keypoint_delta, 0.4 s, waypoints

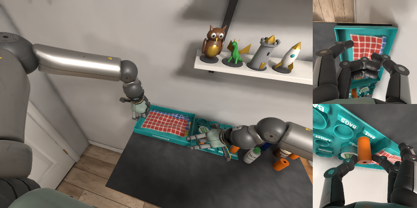R 233 577 366, -24 82 52, -91 0 -41, 27, tips 0 -24 145, 23 79 145, 0 21 146, -23 79 145. L -68 535 489, 10 95 29, 30 -31 90, 0, tips 0 22 137, 23 -32 146, 0 20 110, -23 20 110. Base. Camera 651, 0 69 72, 100 0 0

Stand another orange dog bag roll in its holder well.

R501508500486500494513500506t500508498i500500500m500488496r500501500 L500500500t500501501i500499500m500500500r500500501 B500500500
